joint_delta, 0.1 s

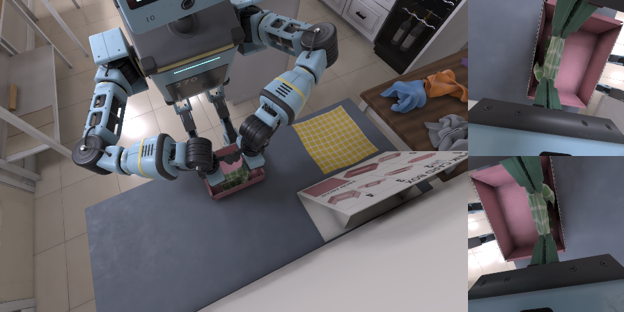R joints 114 28 -81 96 91 -88 -22, 519 -74 118, -1 17 -99, 100 0 -1, 3. L joints 136 17 -111 91 110 -66 -23, 521 21 117, 0 -17 -99, -100 0 0, 2. Torso joints 378. Base. Camera 807 -101 819, -44 13 -89, 40 92 -6

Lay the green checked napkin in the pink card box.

R481515493543483514526499 L492508490544474524537499 B500500500
